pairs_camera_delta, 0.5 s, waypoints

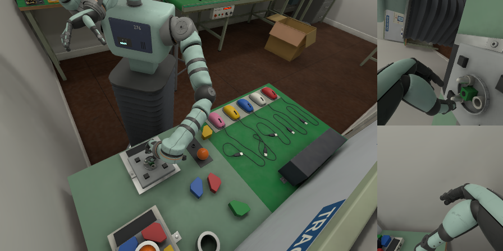R -308 -245 520, 31 95 -4, -90 28 -33, 81, tips 13 -10 103, 18 89 104, 3 90 105. L -170 128 731, -50 67 56, 39 74 -54, 19, tips 12 -17 105, 12 -61 105, 6 -37 60. Base. Camera 742, 9 -62 -78

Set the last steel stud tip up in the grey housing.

R: position x=+2 y=-1 z=+0 rotation rx=+0.0 ry=+0.0 rz=+0.1 | L: position x=+119 y=-71 z=+72 rotation rx=+2.2 ry=-20.3 rz=-24.2 grip=+3 thumb thumb_x=+0 thumb_y=+1 thumb_z=+0 index index_x=+0 index_y=-1 index_z=+0 middle middle_x=+0 middle_y=+0 middle_z=+1 | base forward=+0 left=+0 turn_left=+0.0
